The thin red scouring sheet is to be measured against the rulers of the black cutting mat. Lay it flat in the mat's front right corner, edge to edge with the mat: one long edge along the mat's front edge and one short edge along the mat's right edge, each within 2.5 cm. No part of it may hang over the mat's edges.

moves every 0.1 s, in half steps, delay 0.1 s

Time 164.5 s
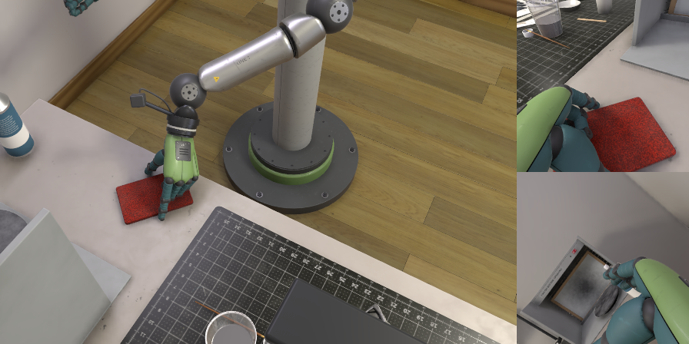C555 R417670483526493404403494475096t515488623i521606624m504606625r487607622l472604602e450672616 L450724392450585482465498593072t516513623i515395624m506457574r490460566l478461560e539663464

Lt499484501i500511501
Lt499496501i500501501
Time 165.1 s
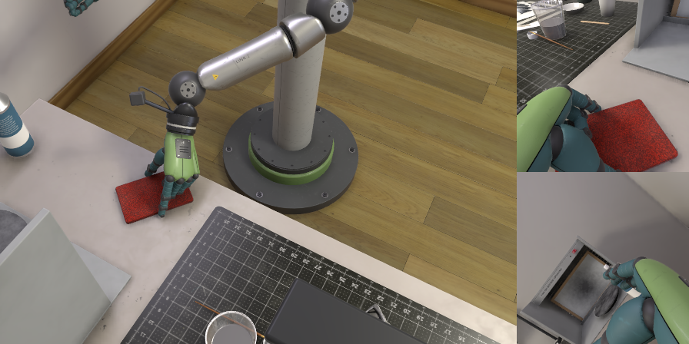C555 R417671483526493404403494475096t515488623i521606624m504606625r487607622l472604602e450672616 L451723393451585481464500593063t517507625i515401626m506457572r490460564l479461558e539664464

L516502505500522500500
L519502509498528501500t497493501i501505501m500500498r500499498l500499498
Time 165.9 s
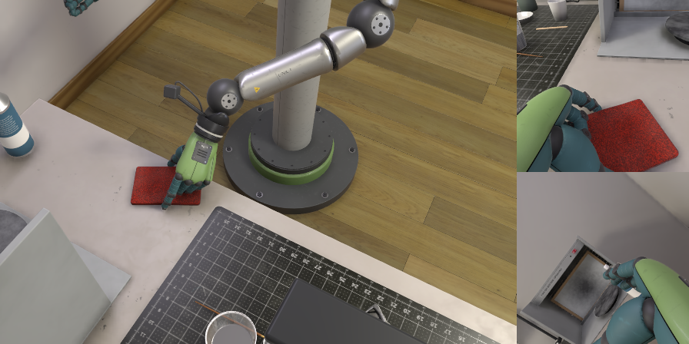C555 R417671483526493404403494475096t515488623i521606624m504606625r487607622l472604602e450672616 L458723397447585503506500600063t518507624i516401625m506457569r490459561l479460555e560668458

L519504509500534500500
L519502509500534500500
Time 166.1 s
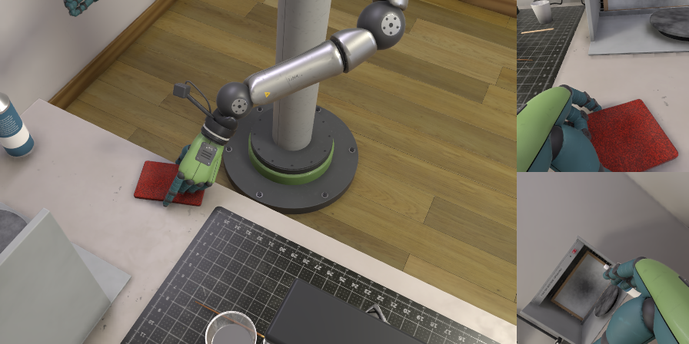C555 R417671483526493404403494475096t515488623i521606624m504606625r487607622l472604602e450672616 L460723399448585511522500598062t516506624i516401625m506457569r490459561l479460555e567665454

L520502510500534500500t499494501
L519502509500532500500
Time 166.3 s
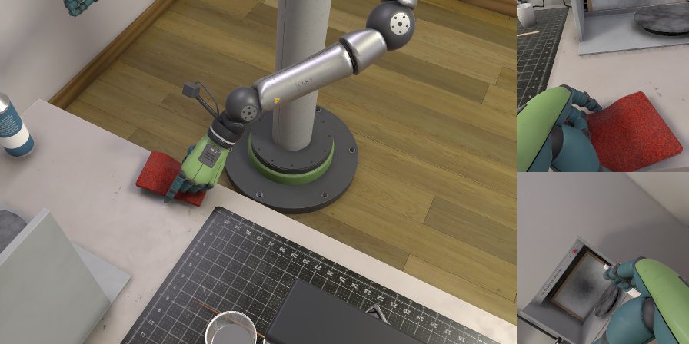C555 R417671483526493404403494475096t515488623i521606624m504606625r487607622l472604602e450672616 L462723400450585516531501595059t514503624i516403626m506457569r490459561l479460555e568664452

L516502508500526500500t502498501i499505501
L513502508500520500500
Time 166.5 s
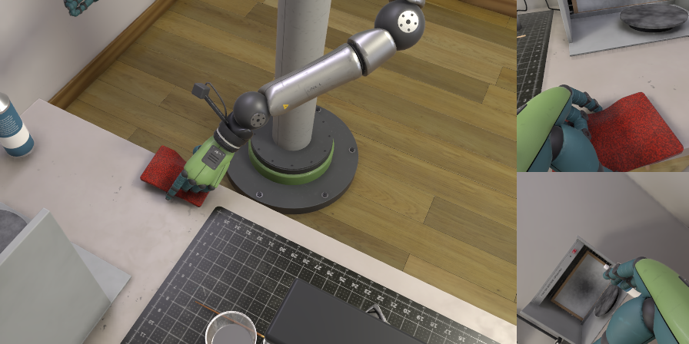C555 R417671483526493404403494475096t515488623i521606624m504606625r487607622l472604602e450672616 L464723401451585521542501591057t514502625i516403626m506457569r490459561l479460555e572661449

L506504505498512501500
L502504503495504504500t501498500
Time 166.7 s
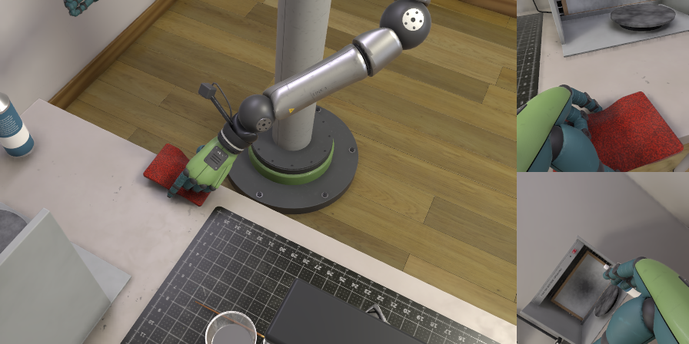C555 R417671483526493404403494475096t515488623i521606624m504606625r487607622l472604602e450672616 L465723402452585524547502588058t515502625i516403626m506457569r490459561l479460555e573659447

hold
L500502503498500501500
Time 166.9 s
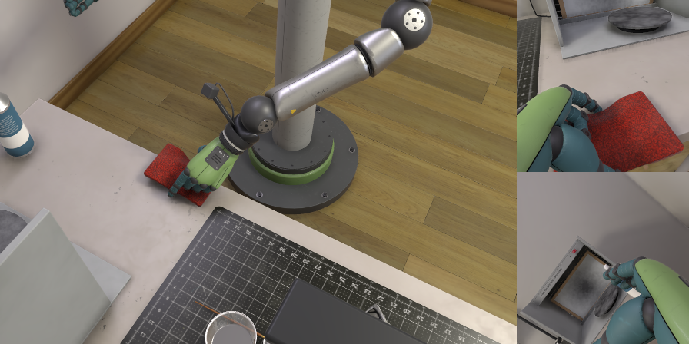C555 R417671483526493404403494475096t515488623i521606624m504606625r487607622l472604602e450672616 L465724402451585522548505588057t516502625i516403626m506457569r490459561l479460555e574659447

L498502501i499505500
hold
